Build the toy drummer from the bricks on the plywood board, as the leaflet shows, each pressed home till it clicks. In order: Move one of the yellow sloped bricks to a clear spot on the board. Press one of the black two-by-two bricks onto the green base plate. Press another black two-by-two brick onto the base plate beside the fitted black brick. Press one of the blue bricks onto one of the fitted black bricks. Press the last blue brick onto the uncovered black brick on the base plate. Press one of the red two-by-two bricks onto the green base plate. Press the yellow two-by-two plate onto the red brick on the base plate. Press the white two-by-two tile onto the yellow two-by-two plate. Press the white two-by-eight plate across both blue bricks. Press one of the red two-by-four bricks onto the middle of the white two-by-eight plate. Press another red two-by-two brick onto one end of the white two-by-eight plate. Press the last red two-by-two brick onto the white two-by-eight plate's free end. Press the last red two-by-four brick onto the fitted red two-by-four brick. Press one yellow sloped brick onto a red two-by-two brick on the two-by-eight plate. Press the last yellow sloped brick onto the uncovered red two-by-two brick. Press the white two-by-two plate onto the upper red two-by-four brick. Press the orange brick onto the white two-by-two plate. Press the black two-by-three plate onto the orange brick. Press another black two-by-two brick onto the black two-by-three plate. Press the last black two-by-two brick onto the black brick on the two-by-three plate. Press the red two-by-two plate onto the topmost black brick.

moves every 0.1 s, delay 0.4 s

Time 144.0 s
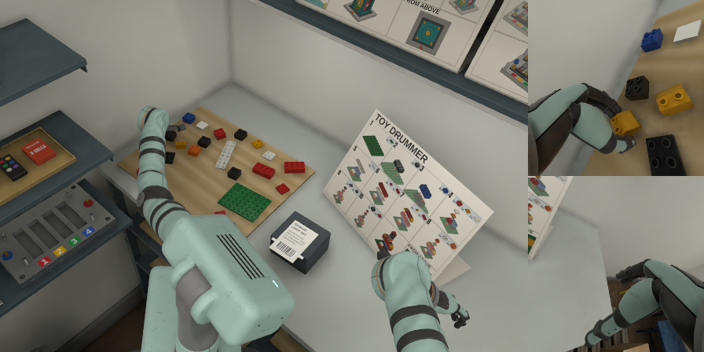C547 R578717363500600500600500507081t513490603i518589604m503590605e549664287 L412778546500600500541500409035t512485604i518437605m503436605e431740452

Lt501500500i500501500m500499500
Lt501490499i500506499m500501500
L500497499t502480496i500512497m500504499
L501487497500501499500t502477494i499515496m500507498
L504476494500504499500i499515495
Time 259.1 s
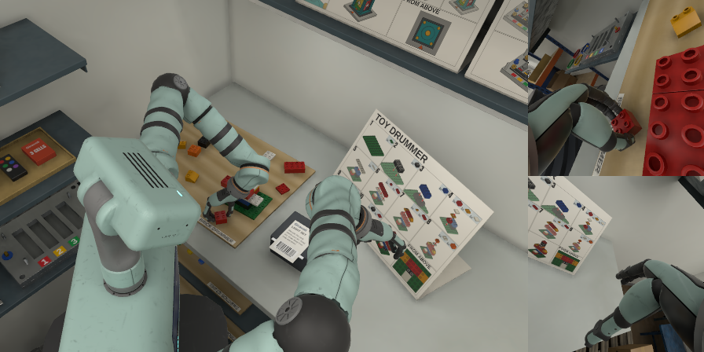C547 R551703392500600500599500511081t513490603i518589604m503590605e513639317 L468777473500600500597500523031t513483604i518439605m503440605e441686493

L501484499500499500500t502476493i499513496m501508497
L503471500500496500500m501509497
L509463502500491500500t502478493i500515496m501510497
L517461504500485500500
L521467506500482500500t502478493
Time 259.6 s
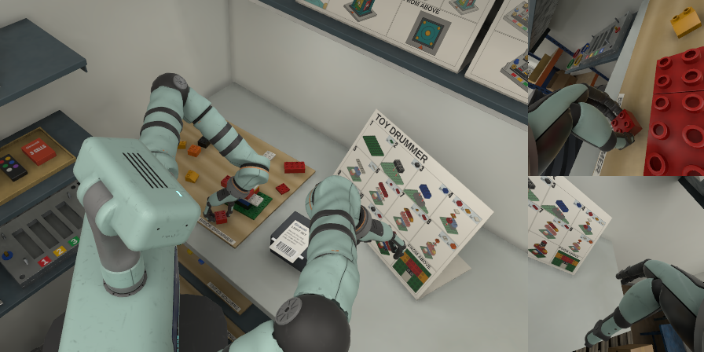C547 R551703392500600500599500511081t513490603i518589604m503590605e513639317 L468777474500600500597500522027t513481604i518441605m503441605e441685493

L522474506500482500500
L522478506500481500500
L522480506500481500500
L522483506500481500500
L522488505500482500500
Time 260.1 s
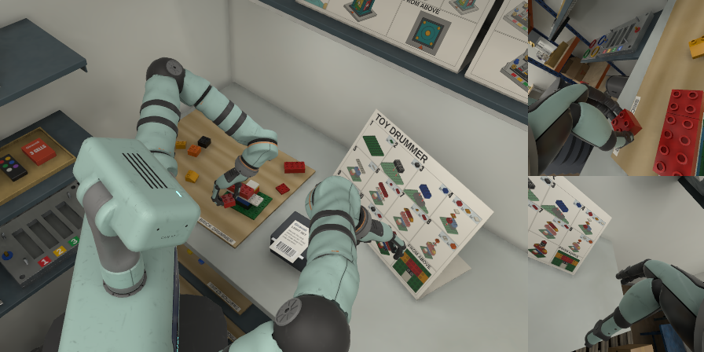C547 R551703391500600500599500511081t513490603i518589604m503590605e513639317 L475759476500600500591500542026t513480604i519442605m504442605e440672491

L521501505500482500500
L519515505500483499500
L512526503500490499500
L504529501501496500500
L500518499
